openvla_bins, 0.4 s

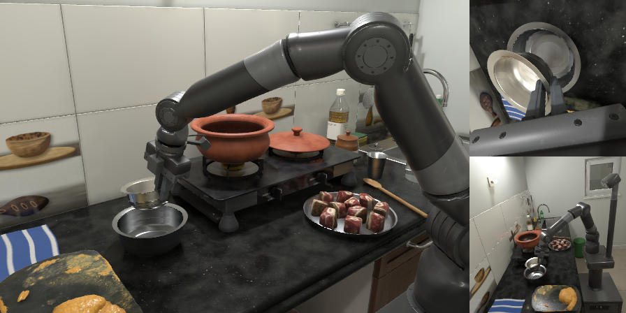R -177 88 912, -25 83 51, 71 51 -48, 10. Camera 551, 0 -94 -33

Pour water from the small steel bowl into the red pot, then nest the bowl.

128 133 129 128 128 128 1
